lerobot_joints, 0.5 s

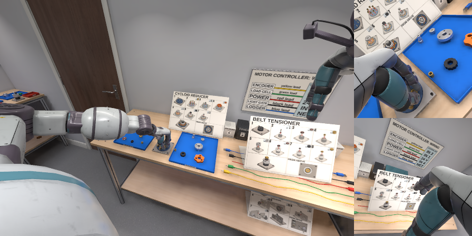R joints 98 22 -50 106 51 -115 60, 694 0 483, 0 0 -100, 100 0 0, 119, tips 21 -13 152, 30 130 154, 6 130 155. L joints 18 85 -23 109 49 -39 45, 595 554 51, 3 1 -100, -99 -10 -3, 2, tips 22 -46 153, 34 -67 154, 9 -69 154. Torso joints 519. Camera 154 59 665, 64 56 -53, 66 -75 0
{"right_j1.pos": 98.5, "right_j2.pos": 21.5, "right_j3.pos": -49.6, "right_j4.pos": 106.0, "right_j5.pos": 50.9, "right_j6.pos": -115.1, "right_j7.pos": 59.9, "right_grip.pos": 100, "right_thumb_x.pos": 21.3, "right_thumb_y.pos": -13.5, "right_thumb_z.pos": 151.9, "right_index_x.pos": 30.0, "right_index_y.pos": 129.6, "right_index_z.pos": 153.6, "right_middle_x.pos": 5.7, "right_middle_y.pos": 130.3, "right_middle_z.pos": 154.5, "left_j1.pos": 18.1, "left_j2.pos": 85.0, "left_j3.pos": -23.4, "left_j4.pos": 109.1, "left_j5.pos": 49.3, "left_j6.pos": -38.9, "left_j7.pos": 45.0, "left_grip.pos": 2, "left_thumb_x.pos": 21.9, "left_thumb_y.pos": -45.9, "left_thumb_z.pos": 152.6, "left_index_x.pos": 33.6, "left_index_y.pos": -67.1, "left_index_z.pos": 154.3, "left_middle_x.pos": 8.8, "left_middle_y.pos": -69.1, "left_middle_z.pos": 154.1, "t1.pos": 519.0}

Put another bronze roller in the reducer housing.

{"right_j1.pos": 98.5, "right_j2.pos": 21.5, "right_j3.pos": -49.7, "right_j4.pos": 106.0, "right_j5.pos": 50.9, "right_j6.pos": -115.1, "right_j7.pos": 59.9, "right_grip.pos": 100, "right_thumb_x.pos": 21.3, "right_thumb_y.pos": -13.4, "right_thumb_z.pos": 152.0, "right_index_x.pos": 30.0, "right_index_y.pos": 129.5, "right_index_z.pos": 153.6, "right_middle_x.pos": 5.7, "right_middle_y.pos": 130.2, "right_middle_z.pos": 154.5, "left_j1.pos": 18.1, "left_j2.pos": 84.0, "left_j3.pos": -23.6, "left_j4.pos": 108.5, "left_j5.pos": 48.7, "left_j6.pos": -38.9, "left_j7.pos": 44.6, "left_grip.pos": 0, "left_thumb_x.pos": 21.9, "left_thumb_y.pos": -53.3, "left_thumb_z.pos": 150.7, "left_index_x.pos": 32.5, "left_index_y.pos": -62.7, "left_index_z.pos": 152.6, "left_middle_x.pos": 8.7, "left_middle_y.pos": -65.3, "left_middle_z.pos": 152.5, "t1.pos": 519.0}
